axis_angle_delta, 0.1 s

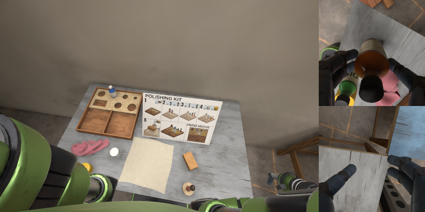R 190 -482 162, -13 -13 -98, -95 -26 16, 53, tips 0 -36 146, 12 34 146, -12 34 146. L 166 595 80, 0 0 -100, 94 34 0, 48, tips 0 33 146, 12 -31 147, -12 -32 147. Base. Camera 99 11 887, 52 8 -85, 16 -99 0

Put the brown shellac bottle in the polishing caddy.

right position: 0.0 0.0 0.0; rotation: 1.00 0.08 0.00 0.1; gripper: 5.3; thumb: 0.0 0.0 0.0; index: 0.0 0.0 0.0; middle: 0.0 0.0 0.0
left position: 0.0 0.0 0.0; gripper: 3.2; thumb: 0.0 -0.9 -0.2; index: 0.0 0.6 -0.2; middle: 0.0 0.6 -0.2
